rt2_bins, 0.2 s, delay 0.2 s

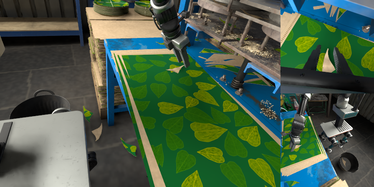R 741 254 746, 55 11 -83, 19 -98 0, 40. Camera 289 -404 1122, 29 74 -60, 95 -30 9

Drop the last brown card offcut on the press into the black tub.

0 128 128 127 128 128 128 175
